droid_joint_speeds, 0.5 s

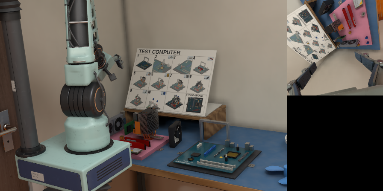R joints -15 6 20 137 38 -18 -89, 486 259 290, 73 30 -62, -69 26 -68, 138. Torso joints 389. Base. Camera -940 -894 726, 79 55 -27, 55 -83 -8

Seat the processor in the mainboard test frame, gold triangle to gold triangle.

[0.47, 0.51, 0.84, -0.28, 0.96, -0.52, -0.26, 0.00, 0.000, 0.000, 0.000, 0.000]
